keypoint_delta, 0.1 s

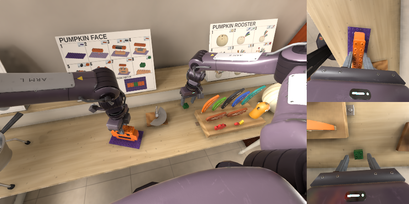R 207 559 471, 0 100 0, -96 0 -28, 56. L -140 503 267, 0 100 0, 18 -1 98, 30. Base. Camera 606, 0 76 65, 100 0 0

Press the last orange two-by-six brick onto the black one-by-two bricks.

R499500500 L500504500494501469505501528 B500500500
